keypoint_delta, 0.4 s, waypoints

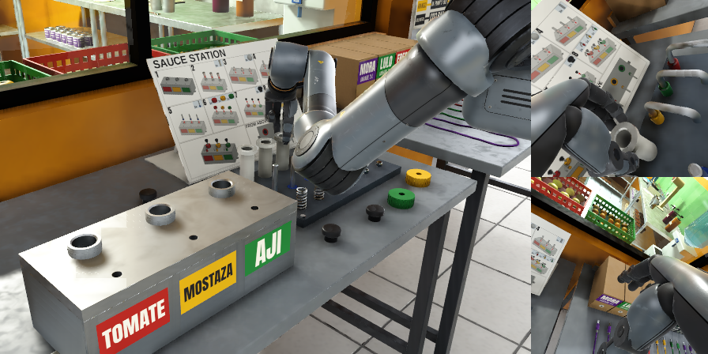R 348 77 1352, 0 100 -1, -49 1 87, 96, tips 17 -13 122, 29 106 123, 6 107 125, -18 107 121. L 54 443 1179, 0 100 0, 13 0 -99, 40, tips 17 -16 124, 26 -72 125, 6 -72 125, -13 -41 67. Base. Camera 543, 1 43 90, 100 -3 0

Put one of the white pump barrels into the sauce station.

Rr500500500 L500496500498500517502500483t501489498i500502499m500506498r500500497 B500500500
